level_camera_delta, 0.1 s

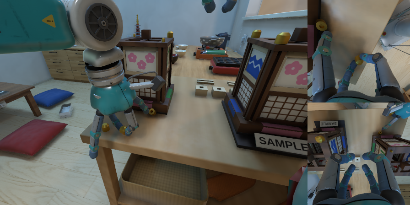R 126 -31 323, 0 100 0, -49 0 87, 27, tips 0 -20 123, 20 0 123, 0 20 123, -20 0 123. L -68 211 244, 9 99 11, 77 0 -63, 11, tips 0 12 122, 77 0 122, 0 -12 123, -78 0 121. Base. Head -41 30. Camera 230, 0 50 87, 100 0 0

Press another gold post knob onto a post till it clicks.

R500500500500500500499t500500500i499500500m500500500r500500500 L499504500500500500489t500487493i500500500m500518490r500500500
